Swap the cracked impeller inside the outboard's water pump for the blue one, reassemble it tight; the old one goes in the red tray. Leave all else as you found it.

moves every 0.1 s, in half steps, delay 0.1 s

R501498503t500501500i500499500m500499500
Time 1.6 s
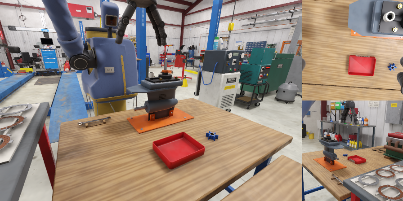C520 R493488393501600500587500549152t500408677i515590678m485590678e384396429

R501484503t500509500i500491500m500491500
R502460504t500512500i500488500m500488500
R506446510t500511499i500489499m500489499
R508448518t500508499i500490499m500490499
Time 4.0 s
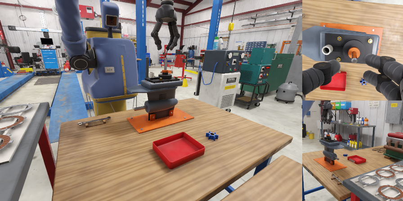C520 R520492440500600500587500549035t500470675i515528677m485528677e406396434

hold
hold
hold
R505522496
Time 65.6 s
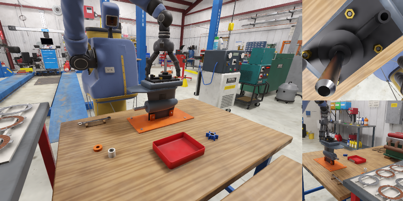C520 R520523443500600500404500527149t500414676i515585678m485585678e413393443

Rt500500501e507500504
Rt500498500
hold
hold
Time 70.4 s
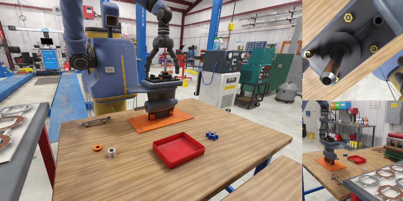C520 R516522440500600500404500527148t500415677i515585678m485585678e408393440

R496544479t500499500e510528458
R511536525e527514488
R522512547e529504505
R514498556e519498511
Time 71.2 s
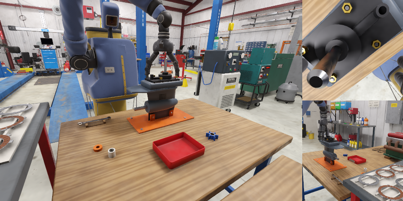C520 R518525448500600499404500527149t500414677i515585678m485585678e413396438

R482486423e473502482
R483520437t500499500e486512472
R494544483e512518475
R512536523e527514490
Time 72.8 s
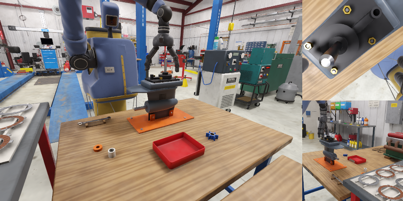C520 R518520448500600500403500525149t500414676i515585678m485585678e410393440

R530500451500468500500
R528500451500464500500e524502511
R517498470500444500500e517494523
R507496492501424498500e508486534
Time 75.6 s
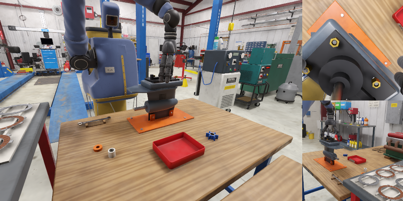C520 R522529434500600501468501405152t500406674i515585678m485585678e415397437

R486468513t500509503
R537454523t500509502
R559486506t500502501e551504524
R543532476t500499500
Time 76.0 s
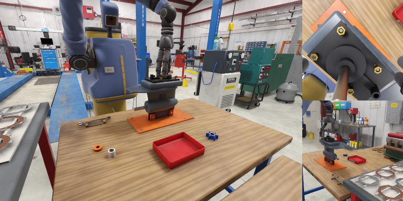C520 R523523436501600500469500405147t500415677i515585678m485585678e413395439

R503538479
R467516502
R446498513
R443492507
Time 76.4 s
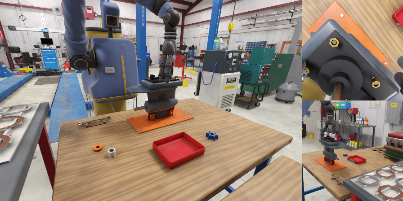C520 R522529434500600500468500405152t500406674i515585678m485585678e415397437

R486468513t500510503
R536454525t500509503
R557488505t500502501
R544532475t500499500
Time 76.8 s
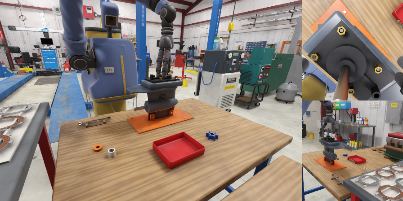C520 R525523436500600500469500405147t500415677i515585678m485585678e416396440

R504540477
R468516505
R445496512
R443492507e458486501
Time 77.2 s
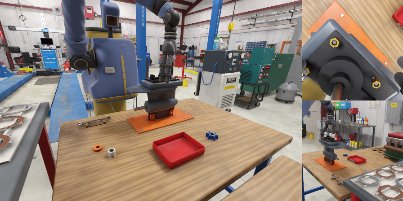C520 R524529434500600501468501405152t500407674i515585678m485585678e417398437

R486468513t500509503
R536454525t500509503
R557486505t500503501
R543534474t500499500
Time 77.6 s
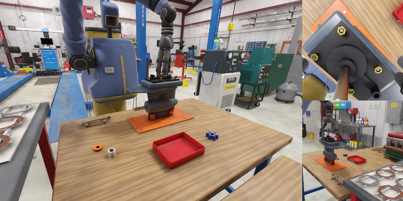C520 R525523436500600500469500405147t500415677i515585678m485585678e416395441

R504540477
R468516505
R445494515
R442492509t500504501
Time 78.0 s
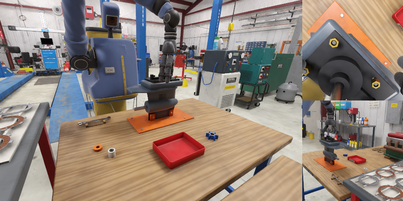C520 R524529434500600501468501405152t500407674i515585678m485585678e417398437

R486468513t500510503
R537454523t500509503
R557486505t500502501
R543532476t500499500e551520495
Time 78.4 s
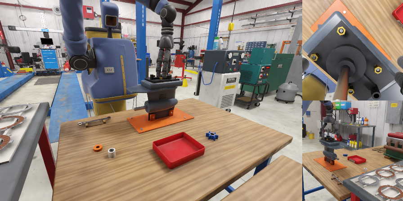C520 R525523436500600500469500405147t500415677i515585678m485585678e416396440

R503538479
R468516505
R446496513
R443492507
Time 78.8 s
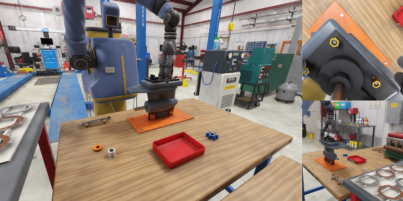C520 R523529434500600500468500405152t500407674i515585678m485585678e417397438

R487468511t500509503
R537454523t500509503
R557486505t500503501
R542532475t500499500
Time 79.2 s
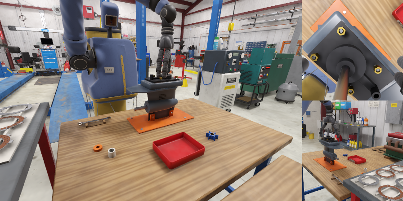C520 R523523436501600500469500405147t500415677i515585678m485585678e413395440

R503540479
R468516505
R446496513
R443492507
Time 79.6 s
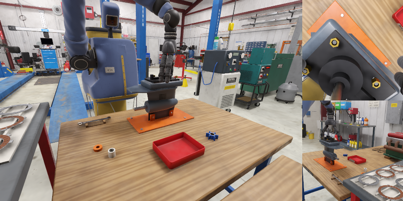C520 R524529434500600501468501405152t500407674i515585678m485585678e417398437

R486468513t500509503e487484518
R533448528t500509503
R543458529t500503501
R521482516t500500501
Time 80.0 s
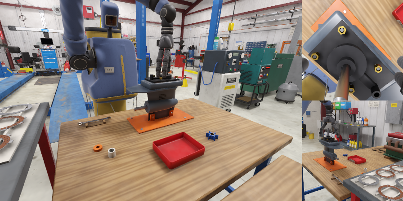C520 R524521438500600500469500405148t500415677i515585678m485585678e415394442

Rt500499500
hold
hold
hold
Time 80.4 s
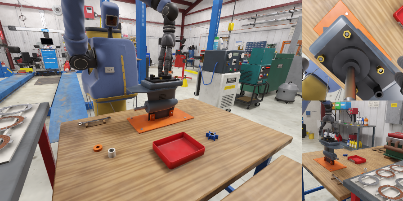C520 R523521438500600500470500405148t500414677i515585678m485585678e414394442

R516528479
R524552461
R505546475
R473516508
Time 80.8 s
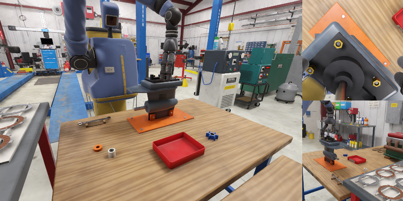C520 R526529432500600501469501405149t500413677i515585678m485585678e419398438

R447496516
R442492509
R485468510t500508503
R537452523t500508502
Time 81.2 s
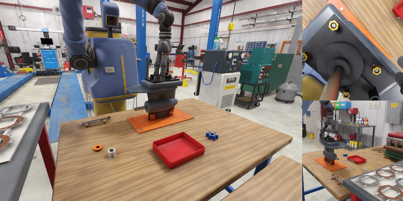C520 R518528434500600500469500405152t500411676i515585678m485585678e412396436

R559486506t500502501e549504523
R543532476
R503538479t500499500
R469514503
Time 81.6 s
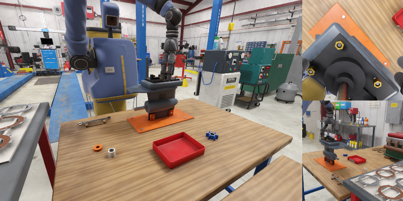C520 R526529432499600501469500405149t500414677i515585678m485585678e419398438

R445496512
R443492507
R486468513t500509503
R536454525t500509503
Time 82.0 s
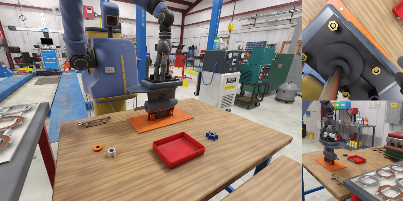C520 R518526435501600500469501405150t500412676i515585678m485585678e412395438

R557486505t500504501
R542532475t500499500
R503540479
R469516503
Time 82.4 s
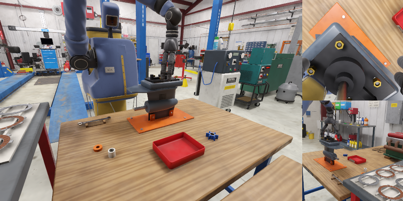C520 R526529432499600501469500405149t500414677i515585678m485585678e419398438

R446496513
R443492507t500504501
R486468513t500509503e486484520
R537454523t500509503
